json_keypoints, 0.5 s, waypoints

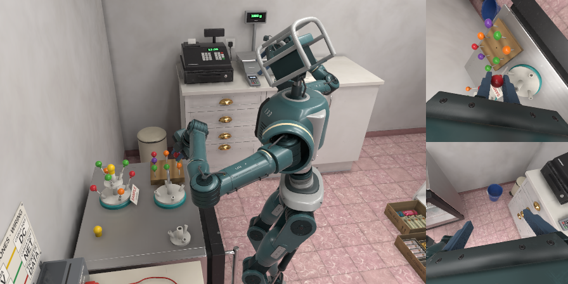R 202 -577 348, 66 -9 -75, 18 -95 27, 110. L 472 95 177, 51 -29 -81, -65 48 -58, 24. Base. Camera 110 1180 943, 16 -84 -53, -98 -20 1
{"right": {"points": [123.5, -565.8, 438.0, 190.8, -515.2, 330.5, 214.1, -638.1, 365.9]}, "left": {"points": [410.8, 130.2, 273.9, 457.4, 105.4, 163.9, 485.8, 84.4, 189.3]}, "base": [0.0, 0.0, 0.000]}

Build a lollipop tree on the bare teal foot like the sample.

{"right": {"points": [123.6, -565.4, 438.0, 190.8, -515.1, 330.5, 214.0, -637.9, 366.0]}, "left": {"points": [371.7, 277.3, 227.2, 429.8, 229.1, 132.1, 449.0, 212.7, 159.4]}, "base": [-0.2, 0.0, 0.000]}
